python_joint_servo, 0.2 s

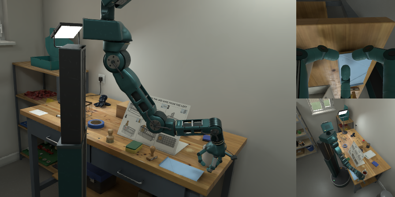R joints 20 32 70 22 -83 145, 538 -122 39, -23 6 -97, -92 -33 20, 28, tips 0 -22 136, 19 11 137, -19 11 136. Torso joints 796. Base. Camera 64 -1177 704, 14 95 -28, 99 -12 7
arm.servo_j([0.341, 0.553, 1.221, 0.391, -1.442, 2.535])
arm.gripper.move(0.028)
arm.move_thumb(0.000, -0.022, 0.136)
arm.move_index(0.019, 0.011, 0.137)
arm.move_middle(-0.019, 0.011, 0.136)
torso.move(0.796)
base.move(0.000, 0.000, 0.000)

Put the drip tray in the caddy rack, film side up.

arm.servo_j([0.343, 0.522, 1.198, 0.395, -1.390, 2.506])
